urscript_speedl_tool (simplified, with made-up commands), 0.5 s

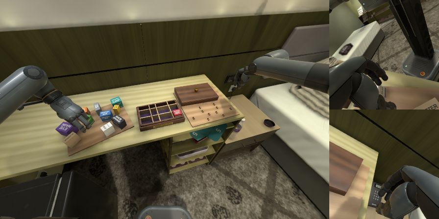R 431 418 591, -1 100 -1, 2 1 100, 13, tips 17 32 124, 25 62 125, 6 62 124, -13 40 66. L -379 443 315, 1 100 0, -92 1 38, 49, tips 17 -14 124, 27 -80 125, 6 -79 124, -13 -40 67. Base. Camera 560, 0 73 69, 100 0 0

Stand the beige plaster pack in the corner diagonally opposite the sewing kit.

right: speedl(in_tool([0.000, 0.000, 0.000, 0.00, 0.00, 0.00]), a=5)
right: rq_move(220)
right: set_thumb([0.000, 0.000, 0.000])
right: set_index([0.000, 0.000, 0.000])
right: set_middle([0.000, 0.000, 0.000])
right: set_ring([0.000, 0.000, 0.000])
left: speedl(in_tool([0.082, 0.094, 0.059, 0.00, 0.00, 0.11]), a=5)
left: rq_move(126)
left: set_thumb([0.000, 0.000, 0.000])
left: set_index([0.000, 0.000, 0.000])
left: set_middle([0.000, 0.000, 0.000])
left: set_ring([0.000, 0.000, 0.000])
set_base([0.000, 0.000, 0.000])
